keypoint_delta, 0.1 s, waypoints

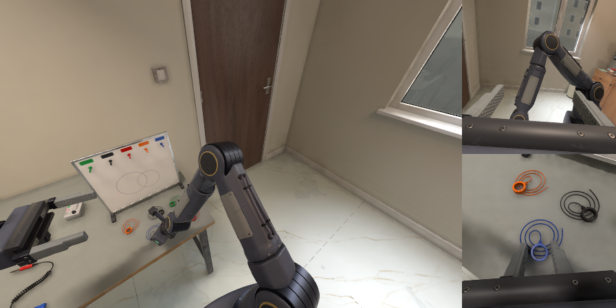R -316 725 364, -59 78 21, 34 0 94, 36. L -317 331 208, 89 7 44, 45 -9 -89, 110. Base. Camera 1504, 0 62 78, 100 0 0

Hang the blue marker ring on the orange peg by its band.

R500500501507499516493499480 L500500500500500500500500500 B500499500
